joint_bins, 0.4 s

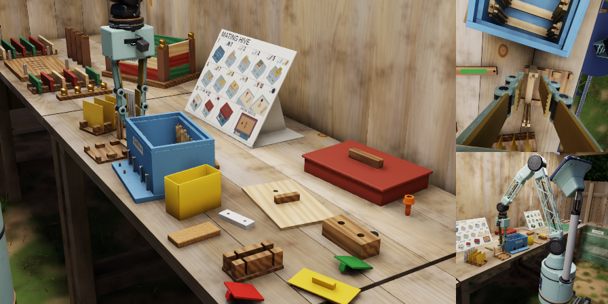R joints 20 17 129 0 34 103, 530 -181 118, 0 0 -100, -84 55 0, 30. Torso joints 46. Base. Camera -807 -1092 634, 84 39 -37, 42 -91 0

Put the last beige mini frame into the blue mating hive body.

128 128 128 128 127 128 16 128 128 128 128
